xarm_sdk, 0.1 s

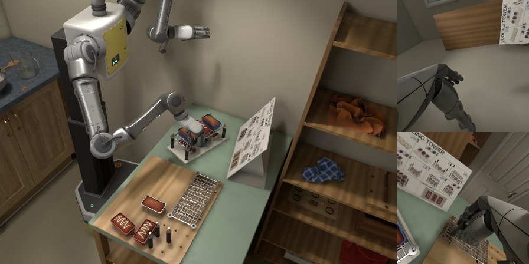R 591 -230 223, 0 0 -100, 99 -15 0, 10, tips 16 37 134, 25 64 135, 7 64 135, -11 58 132. L 456 230 515, 31 88 -37, -92 18 -35, 104, tips 9 10 133, 25 -112 135, 6 -113 135, -11 -113 131. Camera 836 -1297 1245, -16 74 -66, 96 27 7
right.set_servo_cartesian([591.4, -229.9, 222.9, -179.9, -0.1, 81.6])
right.set_gripper_position(83)
right.move_thumb(16.4, 37.3, 133.9)
right.move_index(25.4, 63.6, 135.2)
right.move_middle(7.0, 63.7, 135.5)
right.move_ring(-11.1, 57.9, 131.6)
left.set_servo_cartesian([456.3, 230.4, 515.2, -136.0, 59.3, -61.2])
left.set_gripper_position(850)
left.move_thumb(8.8, 9.9, 133.1)
left.move_index(24.9, -112.5, 134.8)
left.move_middle(6.5, -112.5, 135.3)
left.move_ring(-11.4, -113.3, 131.3)

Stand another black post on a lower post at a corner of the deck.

right.set_servo_cartesian([590.4, -177.0, 225.1, -179.8, -0.2, 89.0])
right.set_gripper_position(0)
right.move_thumb(16.5, 56.3, 127.4)
right.move_index(23.4, 52.5, 131.3)
right.move_middle(6.0, 55.6, 132.0)
left.set_servo_cartesian([456.1, 230.4, 515.3, -136.0, 59.3, -61.2])
